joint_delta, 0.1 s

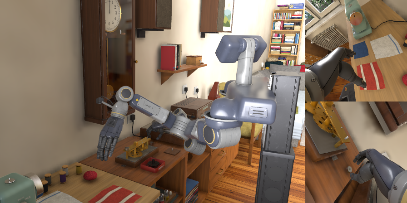R joints 12 38 45 75 20 -76 -80, 572 -463 57, 32 -16 -93, 91 33 25, 38, tips 15 21 124, 24 73 125, 6 74 125, -10 40 66, -21 39 59. L joints -46 77 56 81 -95 -100 59, 533 210 248, 12 -11 -99, 3 -99 11, 96, tips 15 12 123, 21 -106 124, 4 -106 125, -13 -107 122, -28 -104 102. Torso joints 517. Base. Camera -1 1128 709, 34 -91 -24, -94 -35 2

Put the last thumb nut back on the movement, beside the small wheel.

R506510496486487495507499t500500500i500500500r500500500l500500499 Lt500500500 B500500500
